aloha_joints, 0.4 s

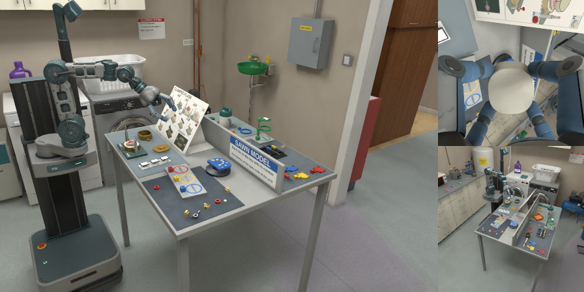R joints -34 -40 -11 112 15 34 27, 386 503 1140, 38 59 -71, 68 34 65, 70, tips 0 -44 157, 44 0 157, 0 45 157, -45 0 157. Torso joints 570. Base. Camera 1717 -93 1667, -75 50 -44, 55 83 3
[-0.600, -0.705, -0.197, 1.962, 0.265, 0.600, 0.463, 0.44, 0.000, -0.044, 0.157, 0.044, 0.000, 0.157, 0.000, 0.045, 0.157, -0.045, 0.000, 0.157, 0.570, 0.000, 0.000, 0.000]

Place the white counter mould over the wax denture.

[-0.599, -0.705, -0.196, 1.962, 0.262, 0.601, 0.463, 0.34, 0.000, -0.033, 0.154, 0.026, 0.000, 0.152, 0.000, 0.025, 0.152, -0.026, 0.000, 0.152, 0.570, -0.069, 0.000, 0.003]
